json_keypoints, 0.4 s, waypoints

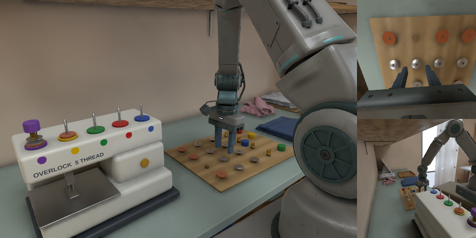R 477 -189 59, 1 1 -100, 100 8 1, 43. Base. Camera -44 329 418, 79 -51 -34, -55 -83 -2
{"arm": {"points": [476.4, -190.3, 179.5, 445.4, -191.9, 59.3, 508.6, -186.8, 59.7]}, "base": [0.0, 0.0, 0.000]}

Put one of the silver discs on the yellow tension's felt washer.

{"arm": {"points": [475.2, -189.3, 146.2, 444.3, -191.0, 26.0, 507.4, -185.9, 26.4]}}
